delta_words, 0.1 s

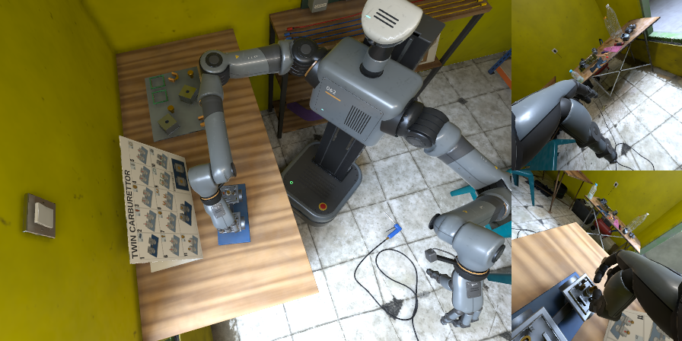R -122 945 208, -1 100 0, 42 0 -91, 3, tips 17 33 107, 25 60 109, 6 44 74, -13 40 67. L 461 825 -20, -1 100 0, -16 0 99, 96, tips 17 13 122, 29 -106 123, 6 -107 125, -18 -107 121. Base. Camera 1064, -3 92 39, 100 3 0

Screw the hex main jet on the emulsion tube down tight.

R right 1 down 1 away 1 ccw 24 open 1t500500500i500500500m500500500r500500500 L down 1
